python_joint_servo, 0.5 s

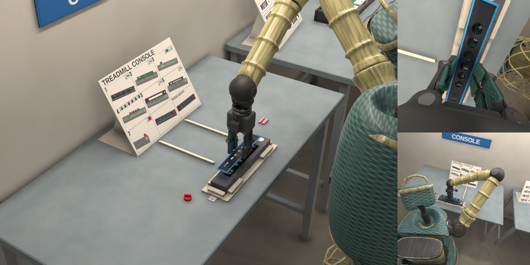R joints 139 33 42 134 -67 -54 -3, 517 -110 89, 0 0 -100, -98 21 0, 39. Torso joints 567. Base. Camera 136 1309 1171, 29 -77 -57, -94 -35 0
arm.servo_j([2.435, 0.581, 0.737, 2.331, -1.165, -0.947, -0.046])
arm.gripper.move(0.039)
torso.move(0.567)
base.move(0.000, 0.000, 0.000)

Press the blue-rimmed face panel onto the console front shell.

arm.servo_j([2.432, 0.587, 0.709, 2.355, -1.196, -0.928, -0.030])
arm.gripper.move(0.029)
